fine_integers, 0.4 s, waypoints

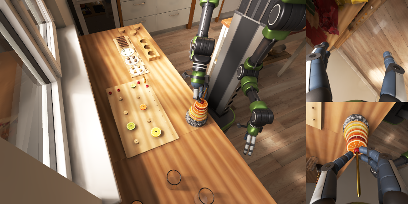R 492 218 1016, -12 30 -95, -93 -38 0, 15, tips 0 -17 147, 12 13 146, -12 16 147. L 289 478 717, 31 34 -89, -76 -47 -45, 126, tips 0 75 145, 12 -74 147, -12 -74 147. Base. Camera 959 524 1640, -33 -52 -79, -84 54 0
49174,21792,101582,-24330,16373,4031,1453,0,-1718,14661,1152,1309,14645,-1151,1581,14727,28890,47779,71689,-23533,12716,-1600,12610,0,7518,14543,1151,-7409,14653,-1151,-7409,14653,0,0,0

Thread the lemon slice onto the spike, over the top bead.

55951,18608,108051,-23863,17518,3384,6720,0,-4520,14532,1151,4356,14652,-1152,4424,14642,28893,47739,71717,-23526,12714,-1595,12610,0,7520,14542,1151,-7410,14652,-1152,-7410,14652,1,-2,-2
